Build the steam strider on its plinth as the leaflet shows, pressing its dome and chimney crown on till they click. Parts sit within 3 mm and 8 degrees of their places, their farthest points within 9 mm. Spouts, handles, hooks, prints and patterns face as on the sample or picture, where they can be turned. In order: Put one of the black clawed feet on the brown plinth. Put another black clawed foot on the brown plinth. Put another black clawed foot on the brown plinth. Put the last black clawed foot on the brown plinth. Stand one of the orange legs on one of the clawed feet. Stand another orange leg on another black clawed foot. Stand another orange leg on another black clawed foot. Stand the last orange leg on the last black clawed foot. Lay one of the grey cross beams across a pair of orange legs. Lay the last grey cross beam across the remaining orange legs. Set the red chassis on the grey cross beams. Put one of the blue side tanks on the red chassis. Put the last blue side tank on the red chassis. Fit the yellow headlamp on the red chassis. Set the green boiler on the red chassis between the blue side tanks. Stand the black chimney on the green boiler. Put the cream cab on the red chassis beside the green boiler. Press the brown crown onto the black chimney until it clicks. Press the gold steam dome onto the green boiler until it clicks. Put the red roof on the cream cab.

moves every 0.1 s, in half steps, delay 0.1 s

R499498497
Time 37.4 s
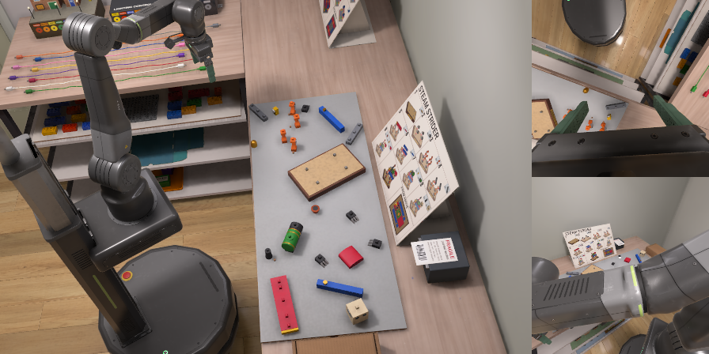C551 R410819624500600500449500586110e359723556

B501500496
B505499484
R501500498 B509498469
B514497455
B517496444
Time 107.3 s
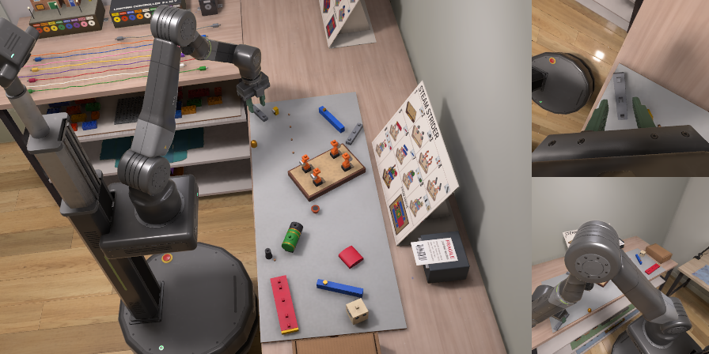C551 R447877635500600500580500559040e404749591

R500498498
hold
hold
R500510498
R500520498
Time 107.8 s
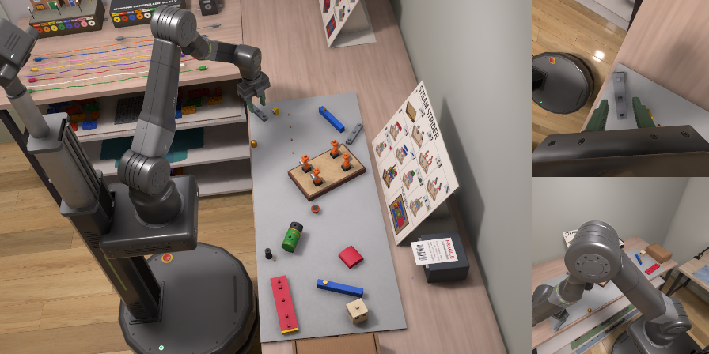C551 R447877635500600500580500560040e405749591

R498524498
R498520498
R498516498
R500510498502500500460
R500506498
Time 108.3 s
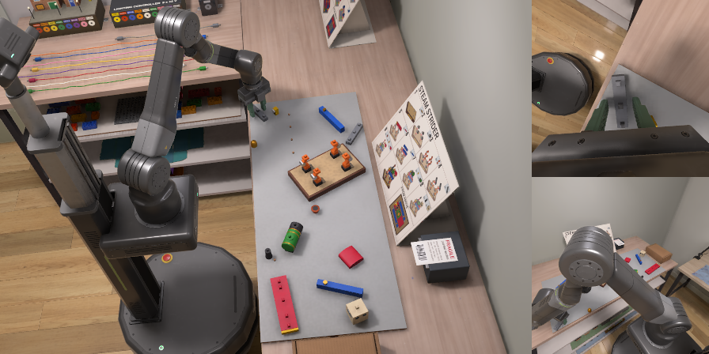C551 R447883635500600500580500560040e406752594

R500504498
hold
hold
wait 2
R500494498
R500484498
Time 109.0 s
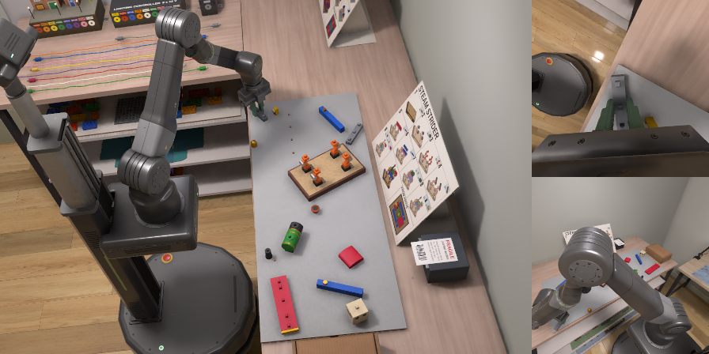C551 R447884635500600500580500560019e406752595

R503464494
R512448484
R532438466500502500500
R552434445500504500500
R568432429500504500500
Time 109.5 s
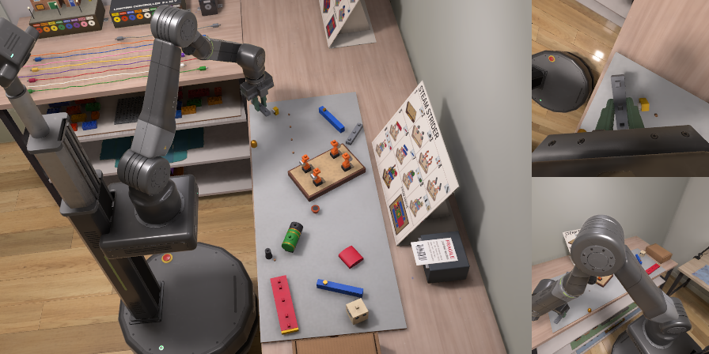C551 R452872630500600500581499559019e406746588

R579434422498504500500
R583436419498504500500
R582440417500504500500
R582454415500504500500
R582472415498504500500
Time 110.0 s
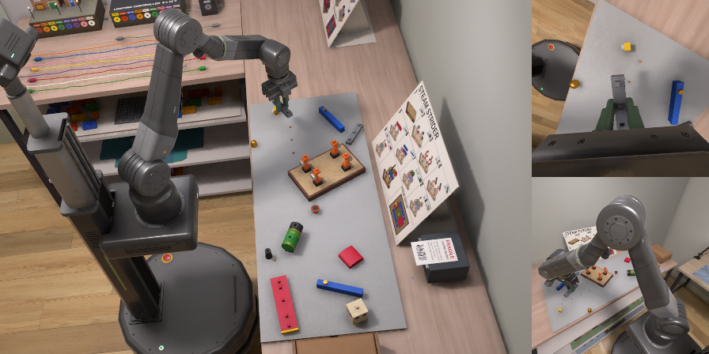C551 R474855609500600501583500556019e412739571

R582488417498504498500
R580496417500504498500
R580498417500504500500
R582498417500506500500
R580500417
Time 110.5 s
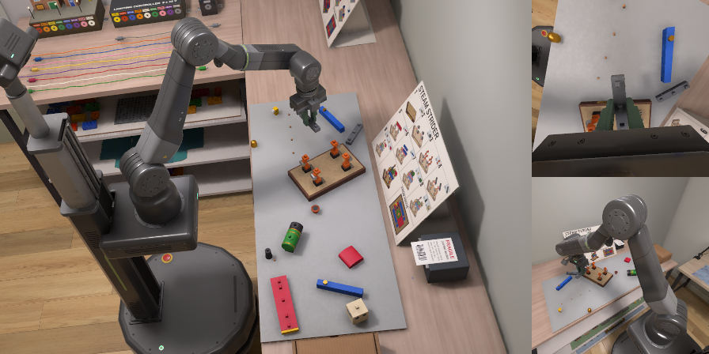C551 R497853586499600500585501552019e424741562

R578502418500504498500
R571512427500504498500
R559520438
R539518459500502498500
R520510479
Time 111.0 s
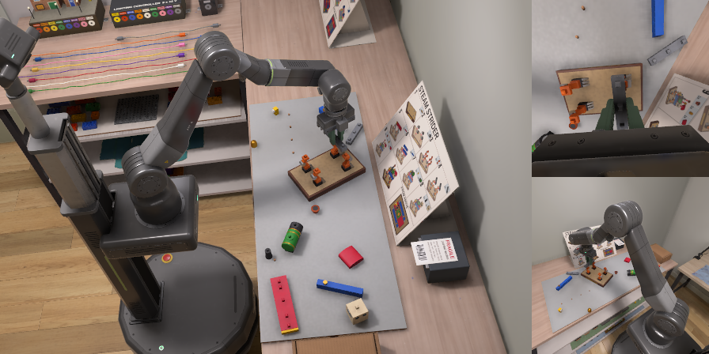C551 R516856567500600500587500549019e437748554

R505504493
R500500498
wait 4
R496498500
hold
hold
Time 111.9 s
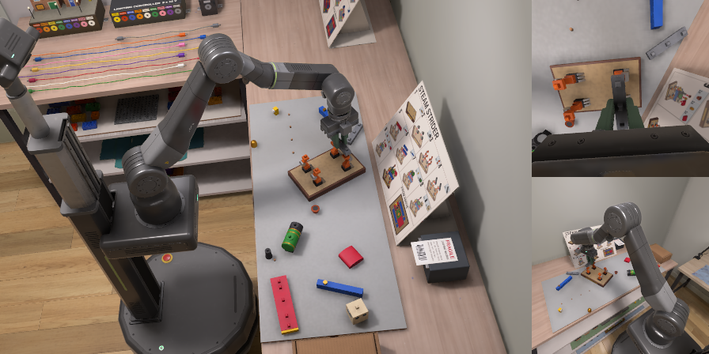C551 R518857566500600500587500549019e439750553

hold
R498504500
R496510500
R496510499
R498506498
R500504498
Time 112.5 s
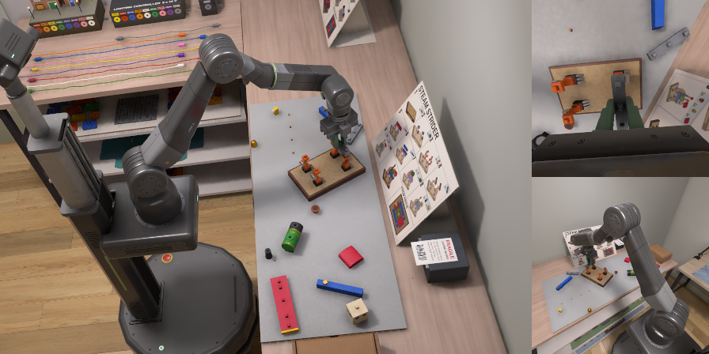C551 R517859566500600500587500549019e440750554

R500506500
R498516498
R496526499
R496522499
hold
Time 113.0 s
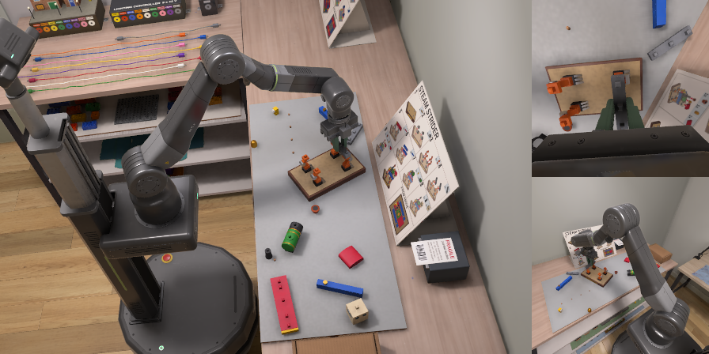C551 R517861566501600500587499549019e441751554

hold
R496508499500500502510
R496500499
hold
R496498499
hold
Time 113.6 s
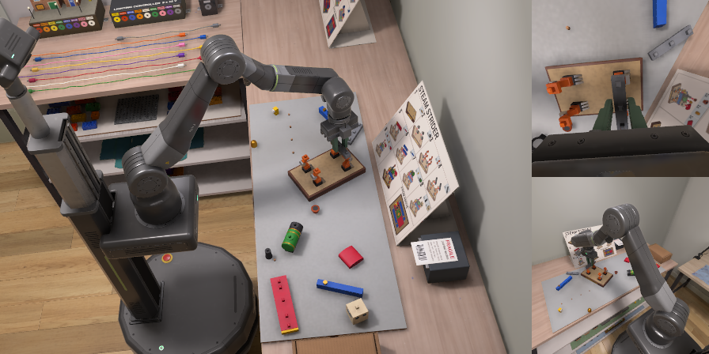C551 R517862566500600500587500549029e441751554

R498494500
R500484500
R500468502500504500500
R504452514500514500500
R512444531500528500511
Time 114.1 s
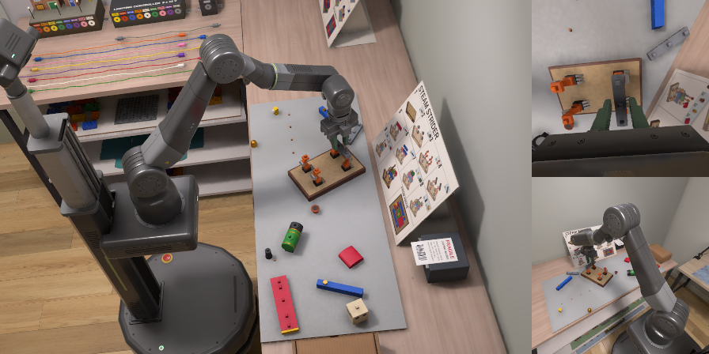C551 R517858566500600500588500548029e440750553

R521462554500546500500
R529490569500562500500
R532520579500570500500
R532540581500572500500
R532564581500572500500
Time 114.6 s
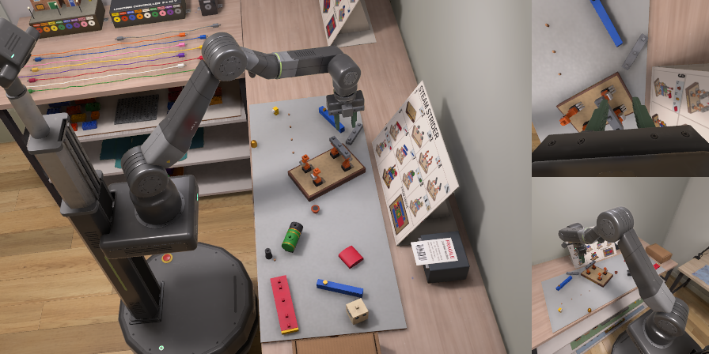C551 R524852581500600500600500504040e442755561

R530580575500568498500
R524586560500552498500
R515578540500536498500
R508554517502520500500
R502528504
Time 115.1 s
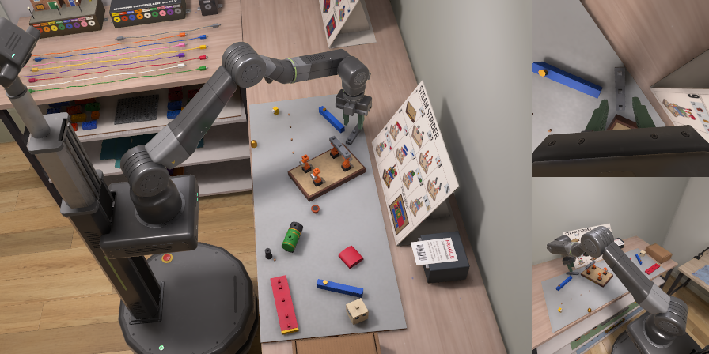C551 R531873599500600499588500452040e452775573

R500510498
R498502498500500498500
hold
R498496498
hold
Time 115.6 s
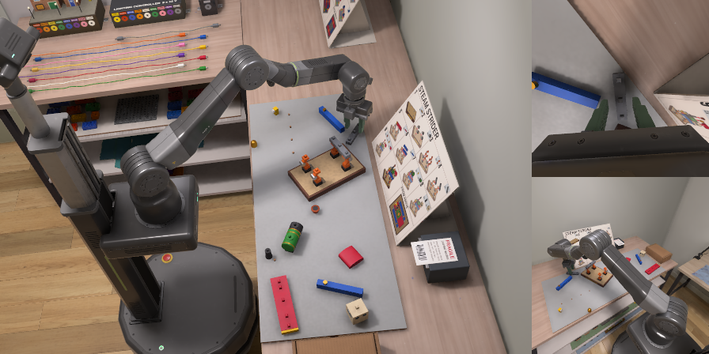C551 R532877600500600500586500449040e453777574

hold
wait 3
R500508496
R498518496
R498524498
R498524498
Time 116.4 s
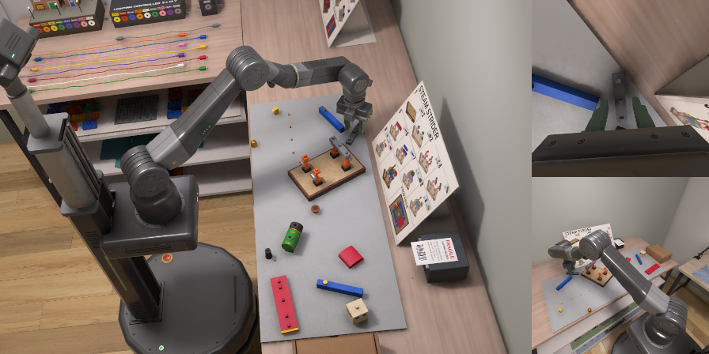C551 R532880600500600500586500449040e453778574

R498518498
R498510498500500500460
R498504498
R500502498
hold
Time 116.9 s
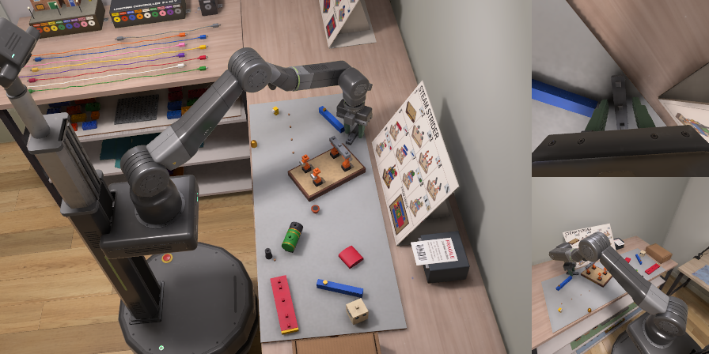C551 R532884600500600500586500449040e454780575

hold
R498498498
hold
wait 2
R498484498
R498464498
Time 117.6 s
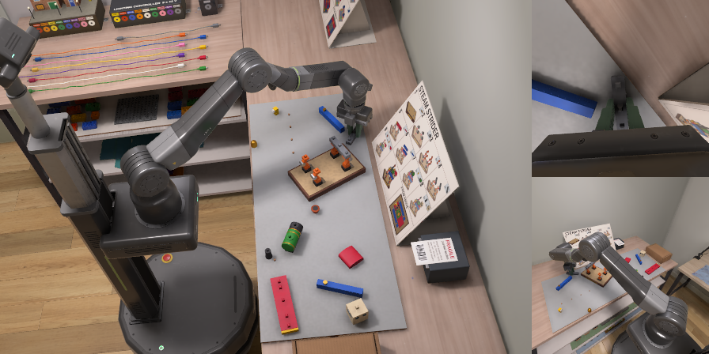C551 R532884600500600500586500449019e454780575

R498438498
R495418495500498500500
R486406482500490500500
R473406465500480500500
R457406445500468502500
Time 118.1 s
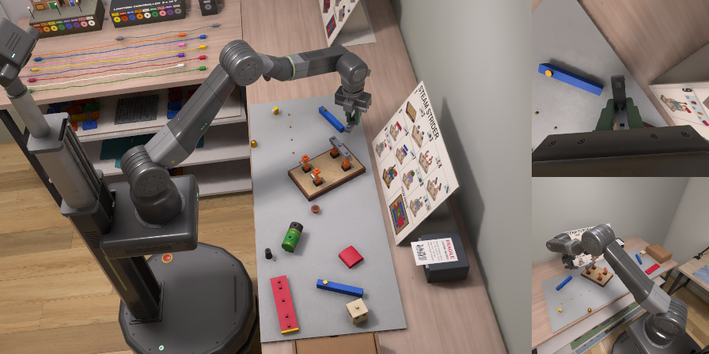C551 R530864598501600500589499454019e450771572

R442412427500456502500
R433434418500450500500
R431458416500448500500
R431484416500446502500
R431504416500446502500
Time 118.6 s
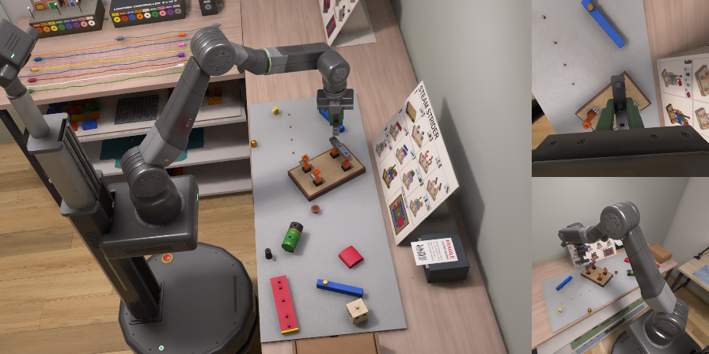C551 R514847578501600500600499495019e435748558

R433520416498448500500
R433530418498448500500
R438536425500454500500
R450534436500462500500
R466524458500474502500
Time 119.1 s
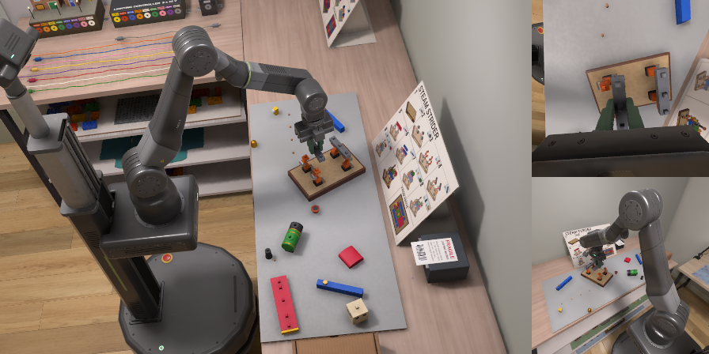C551 R497855556500600500591500541019e425738548

R481512480500486502500
R491504493
hold
hold
hold
hold
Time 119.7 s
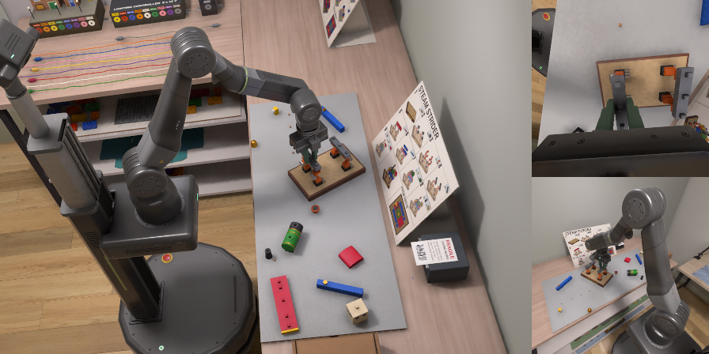C551 R493857552499600500587500549019e425737545

hold
R498500500
hold
hold
R498498500
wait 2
R498504500
R498510500500500498500
R498510498
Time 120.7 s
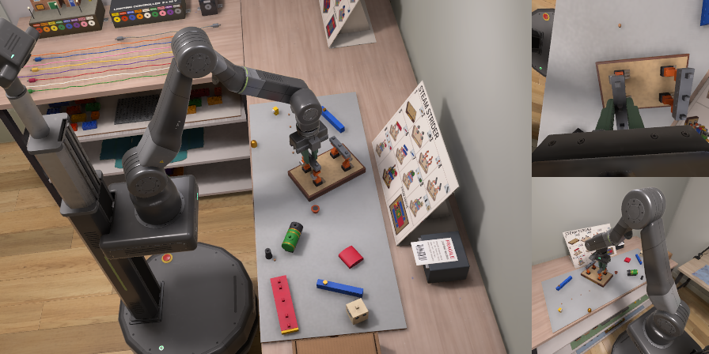C551 R493858552500600500587500549019e425737546

R498506498
R500506500
R500506500
R498516500
R496526500
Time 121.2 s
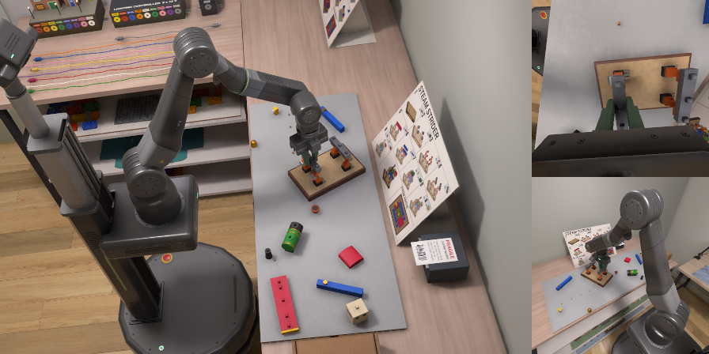C551 R494860552500600500587500549019e426738546

R496522500
hold
hold
R498508498500500502510
R498502498
R496500499
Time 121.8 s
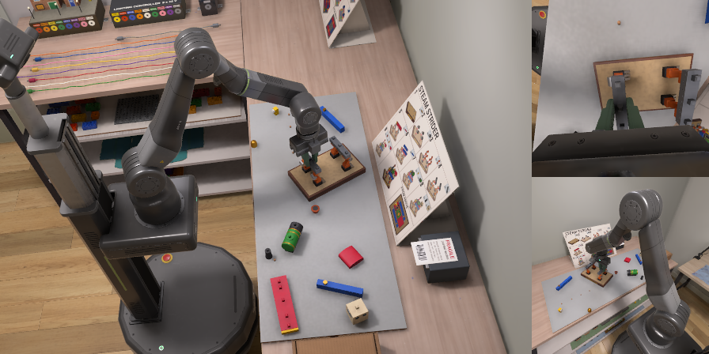C551 R493862552500600500587500549019e427738547

hold
hold
R498496500
R498482500
R498468498
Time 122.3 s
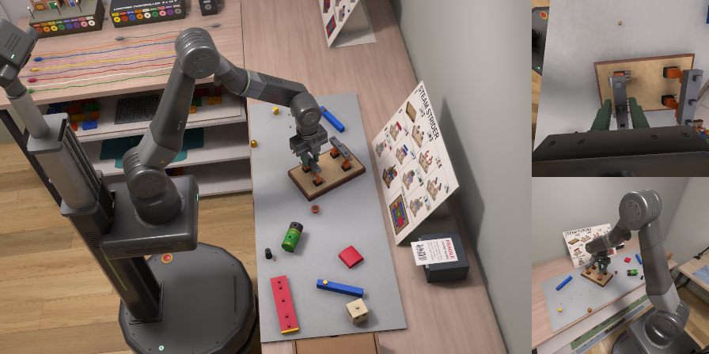C551 R493862552500600500587500549029e427738546

R497456490
R496452480500500500539
R488468453500504500500
R483488426500508500500
R478498402500508500500
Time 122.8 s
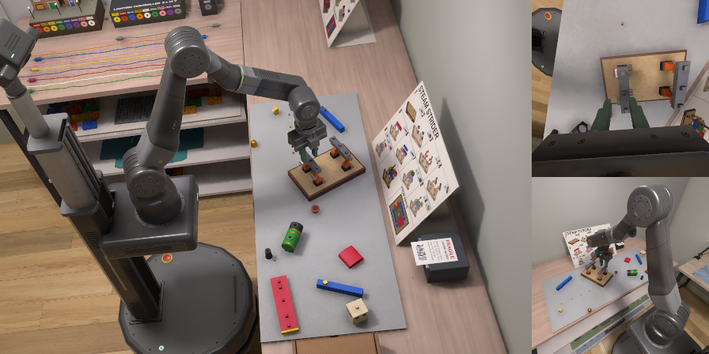C551 R492852547500600500588500548037e421734542

R474500390500508500500
R471500385500510500500
R471498385500510500500
R471498385498510500500
R471500385498510500500
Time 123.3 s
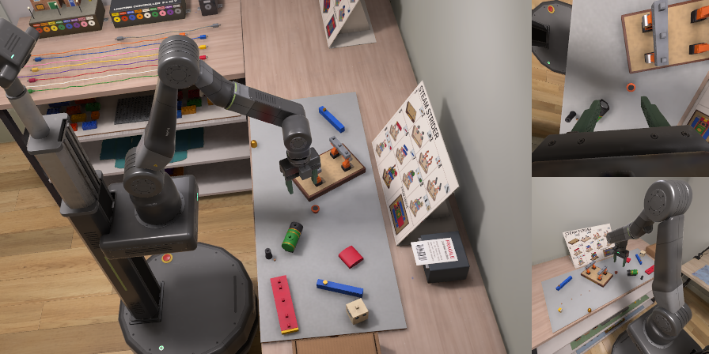C551 R486852518500600501591500541068e418731530

R471508385498510500500
R473516384498510500500
R473530384498510500500
R473542384500510500500
R474552386500510500500
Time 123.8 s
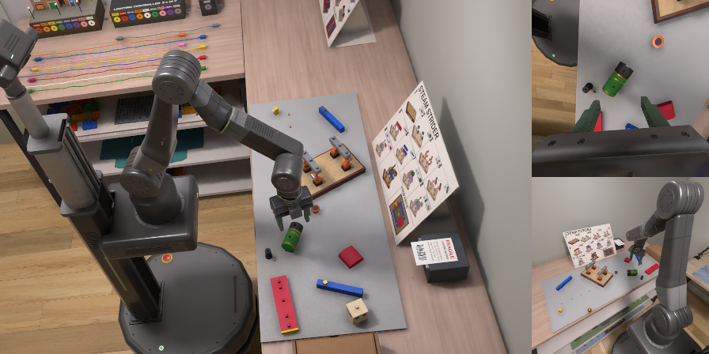C551 R479856486500600500595500532068e419732516

R474558386498510500500
R474560386498510498500
R474558388498510498500
R475548398498508500500
R479538416498506500500
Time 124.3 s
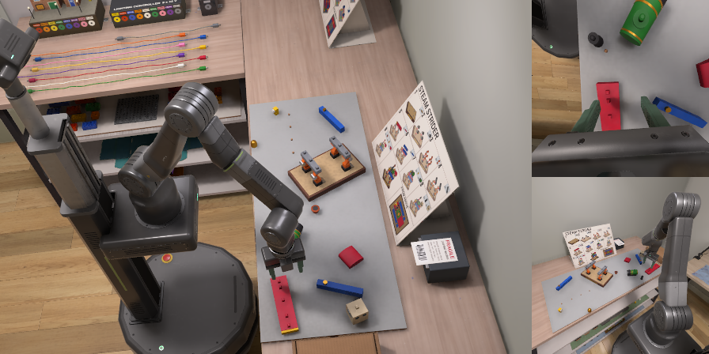C551 R472871455500600501597500522068e428742496

R485522447498504500500
R493510475
R497502492
hold
R498498500500502500500
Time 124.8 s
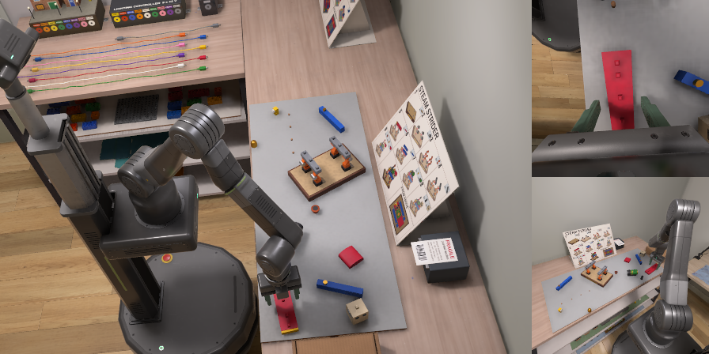C551 R469877442500600500598500519068e430747487

hold
R498500502
R498508502
R498518502
R498522502
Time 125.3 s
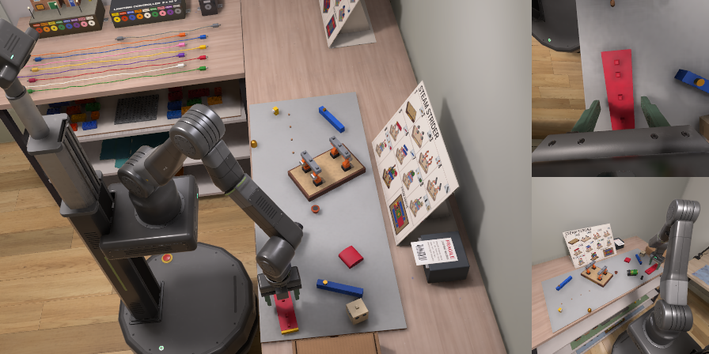C551 R469878441500600500598500519068e430748486

R498522502
R498516502
R498510502500500498460
R498506502500500498460
R498504500500500500460
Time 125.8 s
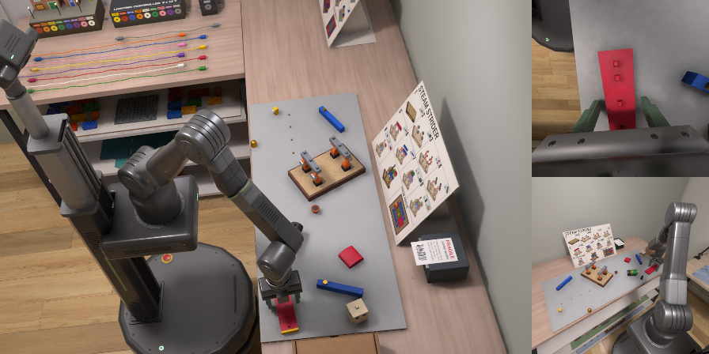C551 R469883442500600500598500519068e433751485

R498500500500500500460
R498500502500500500490
R498500502500500500490
R498500502500500500490
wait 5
R498494502
R498484502
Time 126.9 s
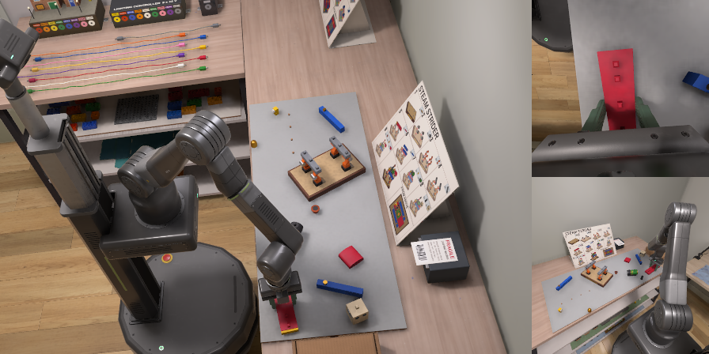C551 R469884442500600500598500519047e433751484

R501464508498496500500
R504446520498492500500
R512434545500480500500
R521432570500468500500
R528432593500458500500
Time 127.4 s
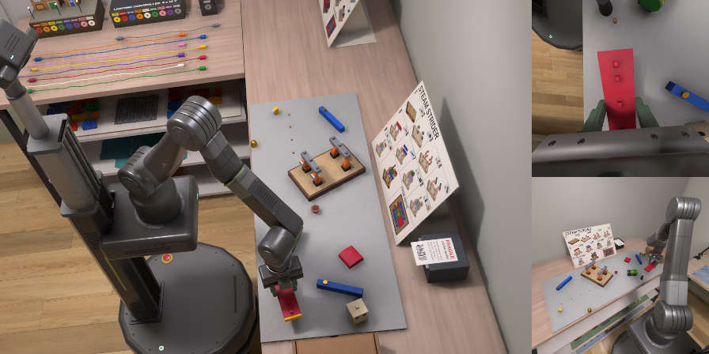C551 R471872448500600500596500529047e429745491

R532434607502452500500
R532434611502450500500
R532436611500448500500
R534446611500448500500
R534460613502450500500
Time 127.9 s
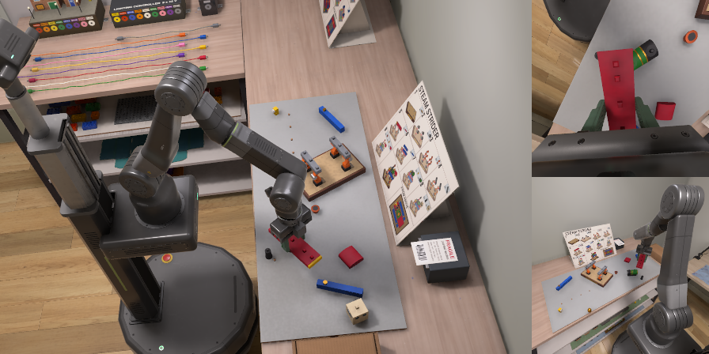C551 R480855477500600499572500569047e421734510

R534478611502450500500
R532492611502448500500
R534498611500448500500
R534498611500448500500
R532498611502450500500
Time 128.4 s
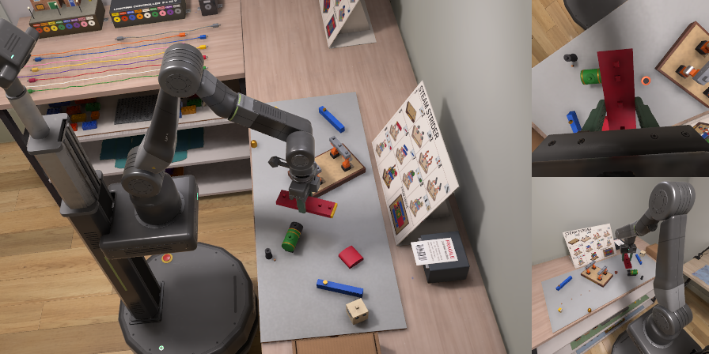C551 R489851507500600499532501595047e420732524

R532498611502450500500
R534498609502450500500
R534498609502448500500
R532500609502448500500
R532500609500450498500
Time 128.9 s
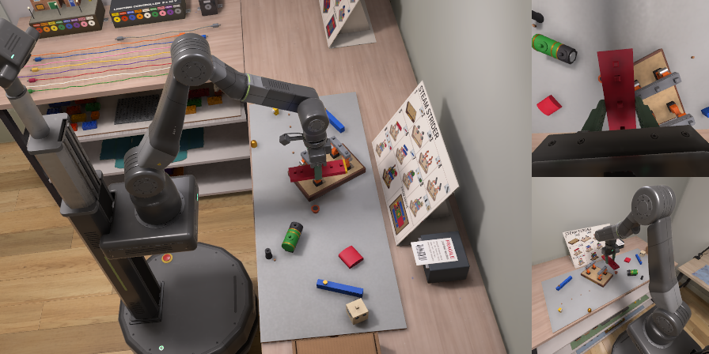C551 R499851537499600500483500599047e425735537

R528500597500456498500
R522502580502464500500
R514510551502476500500
R507516525502488500500
R501510508500496500500
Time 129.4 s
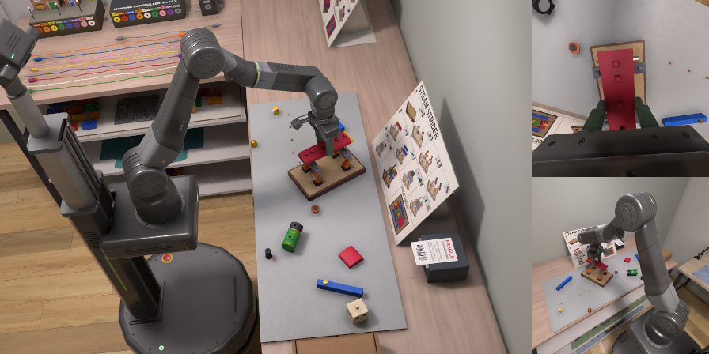C551 R505853559500600500452500588047e430740548

R500502500
hold
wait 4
R498496498
hold
hold
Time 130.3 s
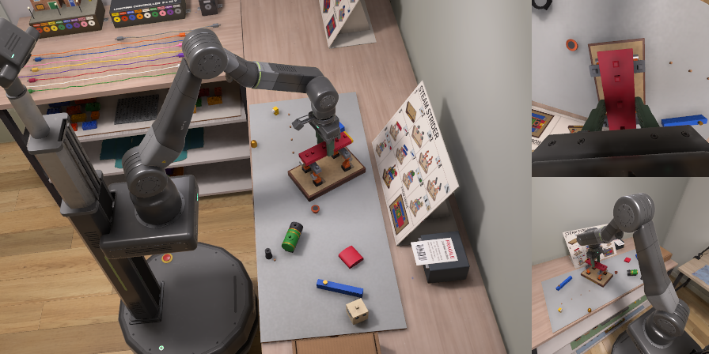C551 R506854559500600500451500587047e431741549

hold
R498504498
R498510498
R498510498
R498506498
R500504498
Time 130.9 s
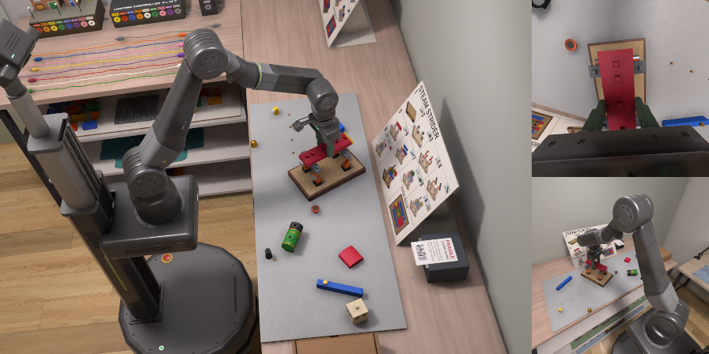C551 R506856559500600500451500587047e431742549

R500506500
R498516498500500500500
R496526499
R496522499
hold
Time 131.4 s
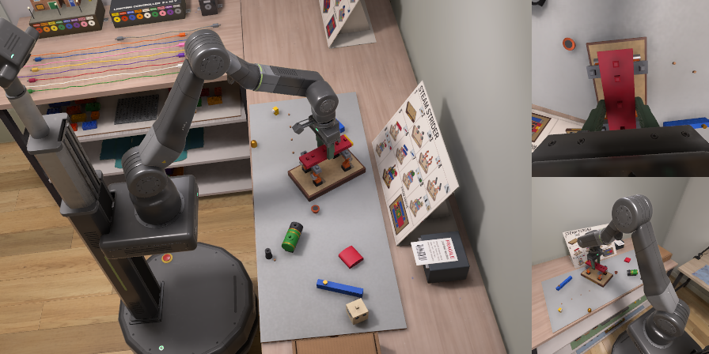C551 R506858559500600500451500587048e433743550

hold
R498508498500500500510
R498502498
R498500498
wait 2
R496494499
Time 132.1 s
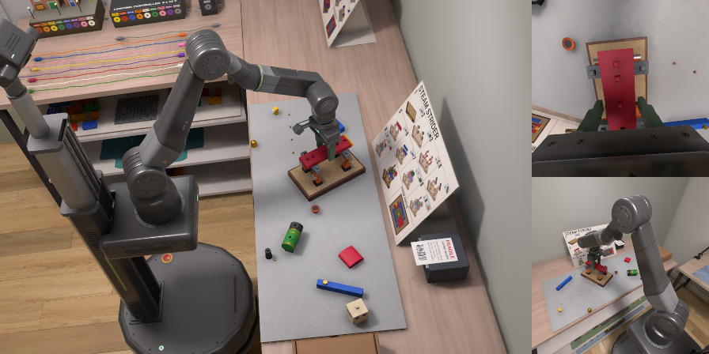C551 R506858559500600500451500587057e433743550

R496482500
R498468498
R499456492
R499452480500504500480
R500468454500510500500
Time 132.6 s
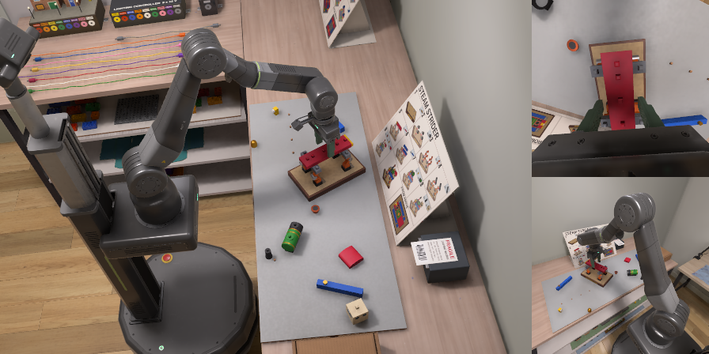C551 R505852558500600500451500587057e430741548

R501490427500516500500
R502498405500520500500
R502498391500522500500
R502498385500524500500
R500500387500524500500
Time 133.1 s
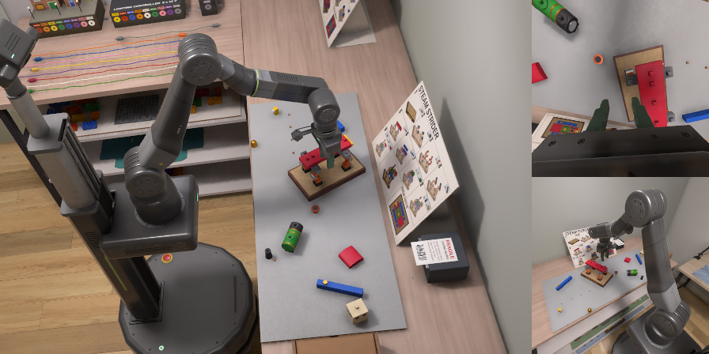C551 R506848538500600500465500594037e429738539

R500502387500524500500
R502506387498524500500
R502516387498524500500
R502528389498524500500
R502542387500524498500
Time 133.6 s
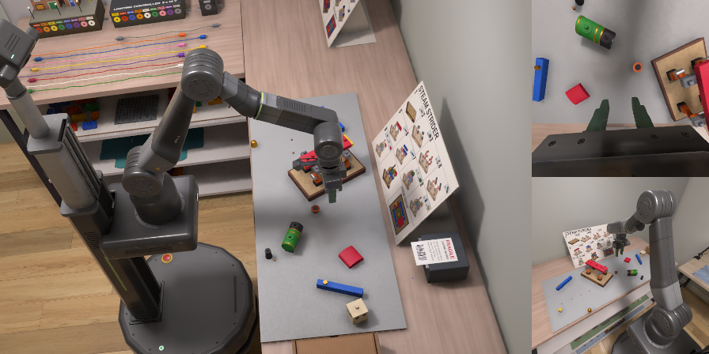C551 R507850507500600500487500599037e432740525

R502552387500524498500
R502558387498524500500
R502558389498524500500
R502558389500524500500
R502556391500524500500
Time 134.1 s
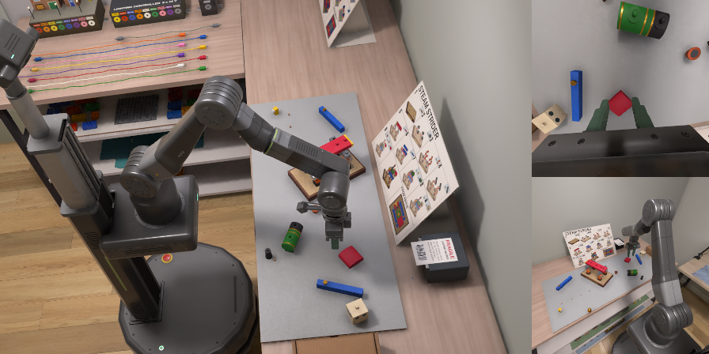C551 R508865476500600500510500599037e442750509

R502548401498522498500
R500536417498518498500
R499522448498512500500
R499510474498506500500
R499502494
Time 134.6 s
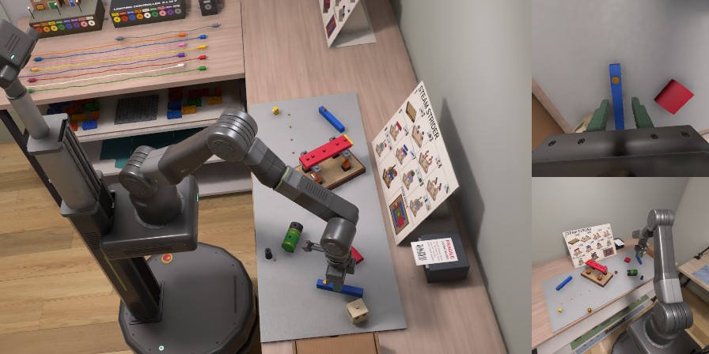C551 R509877451500600500528500596037e449762494

R498498500
hold
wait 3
R499498504
hold
hold
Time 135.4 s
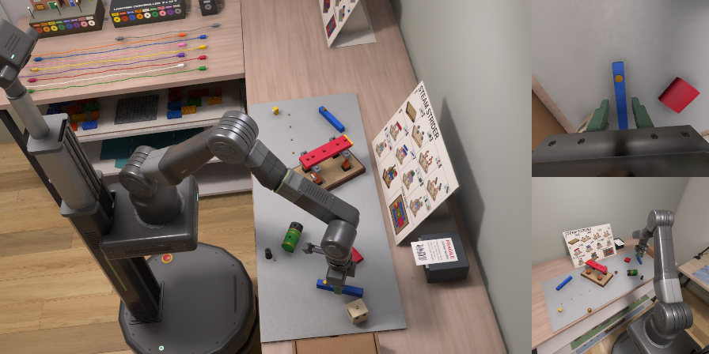C551 R509877450500600500529500596037e449762493

hold
R498502502
R498506502
R498510502
R496510502
R496508502
